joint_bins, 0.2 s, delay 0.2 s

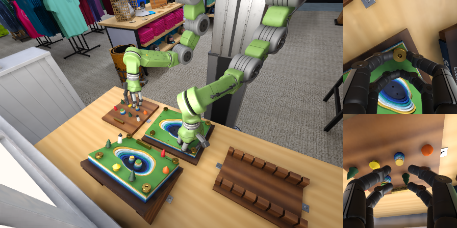R joints 20 -21 50 84 142 117 46, 485 -337 75, 30 -8 -95, 25 97 0, 29, tips 18 -23 147, 18 23 147, -18 22 146, -18 -22 146. L joints -14 12 46 45 137 128 -58, 564 65 66, -2 -4 -100, 89 -45 0, 17, tips 19 16 146, 18 -17 146, -18 -4 142, -18 6 142. Torso joints 768. Base. Camera 873 236 622, -55 -44 -71, -54 83 -10

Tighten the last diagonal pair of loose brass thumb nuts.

128 128 128 128 128 128 128 60 128 128 128 128 128 128 128 128 128 128 128 128 128 127 129 128 128 128 125 5 128 128 128 128 128 128 128 128 128 128 128 128 128 128 128 128
